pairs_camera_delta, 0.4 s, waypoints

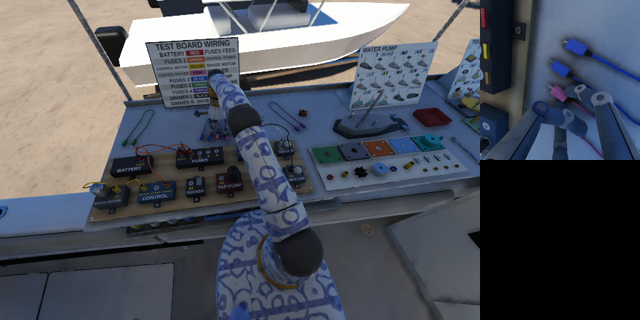R -108 -124 858, -5 79 62, 16 -60 78, 28, tips 0 28 102, 16 9 146, -16 10 146. Base. Head -8 55. Camera 649, 0 -58 -82

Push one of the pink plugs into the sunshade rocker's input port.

position x=+0 y=+0 z=+0 grip=-23 thumb thumb_x=+0 thumb_y=+0 thumb_z=+0 index index_x=-23 index_y=-11 index_z=-12 middle middle_x=+22 middle_y=-12 middle_z=-12 | base forward=+0 left=+0 turn_left=+0.0 | head pan=+0.0 tilt=-0.2
